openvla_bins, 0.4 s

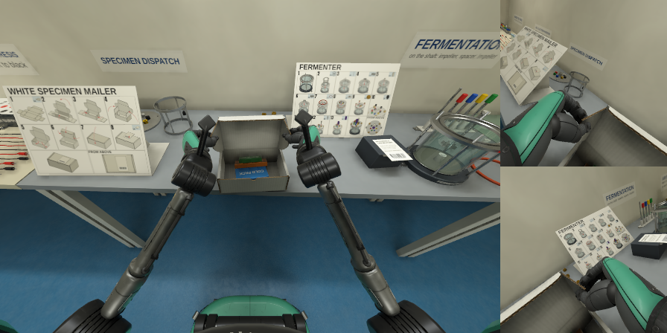R 118 -100 519, -48 -22 85, 80 -50 32, 0, tips 16 39 124, 20 53 126, 5 50 124, -12 48 120, -28 49 109. L -111 -88 507, 40 -27 88, 85 45 -26, 0, tips 16 -42 124, 19 -55 125, 5 -53 124, -13 -50 120, -27 -51 109. Base. Head 0 40. Camera 1296, 0 -68 -73

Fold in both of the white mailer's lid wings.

127 117 131 130 128 128 1 128 128 128 128 128 128 128 128 128 128 128 128 128 128 128 128 117 130 128 128 128 1 127 128 128 128 128 128 128 128 128 128 128 128 128 128 128 128 128 128 128 128
